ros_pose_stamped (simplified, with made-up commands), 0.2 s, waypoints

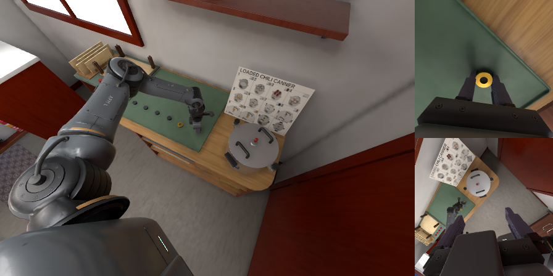R 450 -13 745, 16 11 -98, -31 -94 -16, 94. L 474 423 19, 0 0 -100, -65 -76 0, 36. Base. Head 47 63. Camera 203 46 790, 31 33 -89, 73 -68 0
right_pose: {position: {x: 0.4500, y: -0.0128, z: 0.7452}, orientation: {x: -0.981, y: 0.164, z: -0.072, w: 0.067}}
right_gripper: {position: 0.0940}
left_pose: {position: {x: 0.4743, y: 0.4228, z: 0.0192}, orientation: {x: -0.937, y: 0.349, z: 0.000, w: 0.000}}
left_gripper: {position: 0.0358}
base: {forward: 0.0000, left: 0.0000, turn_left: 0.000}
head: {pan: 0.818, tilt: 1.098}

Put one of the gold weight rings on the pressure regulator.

left_pose: {position: {x: 0.4740, y: 0.4225, z: 0.0202}, orientation: {x: -0.937, y: 0.350, z: 0.000, w: 0.000}}
left_gripper: {position: 0.0000}
